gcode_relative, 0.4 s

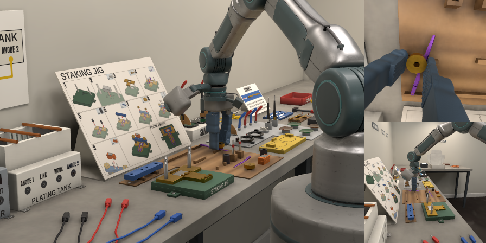R 684 -171 20, 0 0 -100, -22 98 0, 28. Base. Camera -689 866 454, 81 -55 -21, -56 -83 -1

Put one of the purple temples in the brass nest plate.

G91 G1 X-35.2 Y34.0 Z39.5 A0.0 B0.1 C2.2 S0.0
